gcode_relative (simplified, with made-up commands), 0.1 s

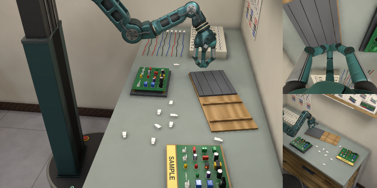R 581 -46 91, 1 0 -100, -79 61 -1, 4, tips 0 -10 152, 9 5 152, -9 5 152. Base. Camera 357 -1232 715, -4 84 -55, 100 2 -4

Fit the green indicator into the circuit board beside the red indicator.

G91 G1 X-21.7 Y-3.8 Z2.8 A-0.2 B0.0 C-1.1 S0.0
